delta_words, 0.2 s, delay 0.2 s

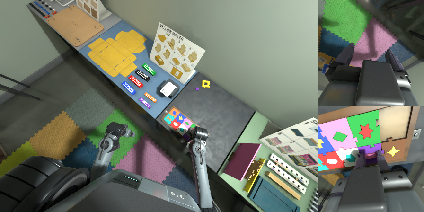R 222 807 38, 0 100 0, 75 0 -66, 36. L -228 776 58, 0 100 0, 96 0 -29, 94. Base. Camera 835, 0 95 31, 100 0 0

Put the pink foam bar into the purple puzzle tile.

R up 2 open 15 L right 0 B500500500
